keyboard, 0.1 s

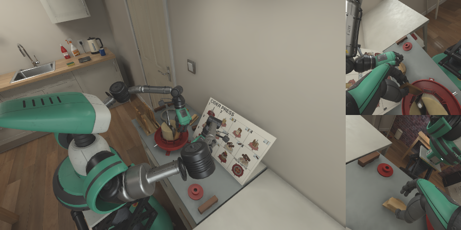R 66 756 516, 0 100 -1, -84 0 -54, 44, tips 15 18 124, 24 76 125, 6 76 125, -10 40 66, -21 38 59. L -39 639 637, -26 95 19, -49 -30 82, 6, tips 15 -35 124, 24 -56 126, 6 -57 125, -10 -43 56, -22 -42 51. Base. Camera 831, -7 64 76, 99 11 0

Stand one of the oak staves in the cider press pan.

L> f1 x6
